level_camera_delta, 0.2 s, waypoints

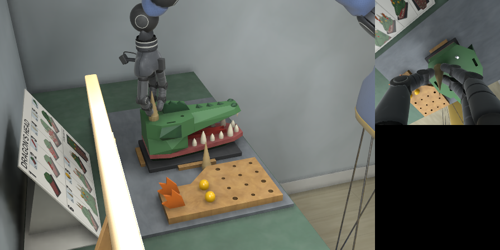R -124 602 1191, 1 100 0, 37 0 93, 13, tips 0 -18 177, 15 16 179, -15 19 179. Base. Camera 809, -2 49 87, 100 3 0

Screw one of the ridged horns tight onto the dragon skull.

R499500500500538500487t500521489i500482491m500478491 B500500500
